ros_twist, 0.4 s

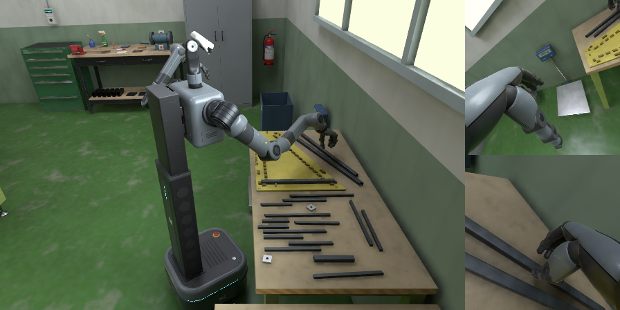R 730 -210 56, 4 -1 -100, 98 -17 4, 26, tips 17 26 124, 25 68 125, 6 68 124, -13 40 66. L 300 521 345, 6 -1 -100, -98 17 -6, 96, tips 17 13 122, 29 -106 123, 6 -107 125, -18 -107 121. Base. Camera -482 -1261 909, 42 75 -51, 86 -51 -4

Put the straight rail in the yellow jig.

right_twist: {linear: {x: 0.000, y: 0.005, z: -0.001}, angular: {x: 0.00, y: 0.00, z: 0.00}}
right_gripper: {position: 0.026}
right_thumb: {thumb_x: 0.000, thumb_y: 0.000, thumb_z: 0.000}
right_index: {index_x: 0.000, index_y: 0.000, index_z: 0.000}
right_middle: {middle_x: 0.000, middle_y: 0.000, middle_z: 0.000}
right_ring: {ring_x: 0.000, ring_y: 0.000, ring_z: 0.000}
left_twist: {linear: {x: 0.000, y: 0.000, z: 0.000}, angular: {x: 0.00, y: 0.00, z: 0.00}}
left_gripper: {position: 0.096}
left_thumb: {thumb_x: 0.000, thumb_y: 0.000, thumb_z: 0.000}
left_index: {index_x: 0.000, index_y: 0.000, index_z: 0.000}
left_middle: {middle_x: 0.000, middle_y: 0.000, middle_z: 0.000}
left_ring: {ring_x: 0.000, ring_y: 0.000, ring_z: 0.000}
cmd_vel: {linear: {x: 0.000, y: 0.000}, angular: {z: 0.000}}
